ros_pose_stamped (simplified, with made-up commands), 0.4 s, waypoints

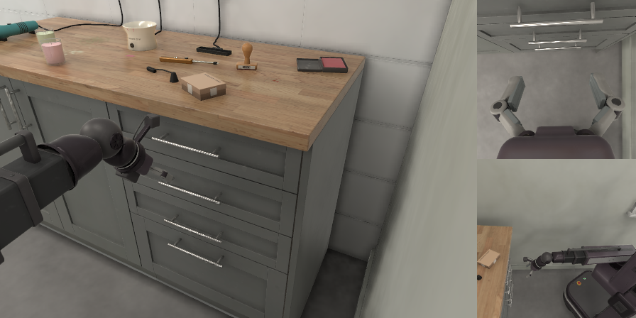R 384 612 784, 33 52 -79, 85 -52 0, 70. Camera 520 -44 1235, 7 84 -54, 100 -8 0
pose: {position: {x: 0.3843, y: 0.6124, z: 0.7840}, orientation: {x: -0.825, y: -0.462, z: -0.286, w: 0.158}}
gripper: {position: 0.0698}

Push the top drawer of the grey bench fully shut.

finished: true
